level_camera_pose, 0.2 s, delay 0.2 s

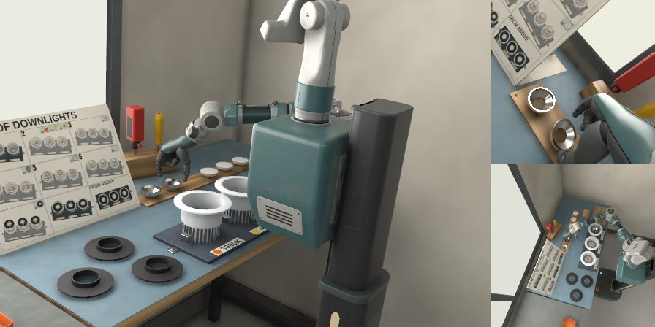R -163 616 1596, 0 100 0, -97 0 25, 43, tips 15 7 124, 15 86 125, 6 44 74, -10 40 66, -21 39 59. Base. Camera 664, 3 33 94, 100 -9 0
R459654649500600500403500525043t500500500i500500500m500500500r500500500l500500500 B500500500

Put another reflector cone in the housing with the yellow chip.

R459659649500600500403500526043l500500501
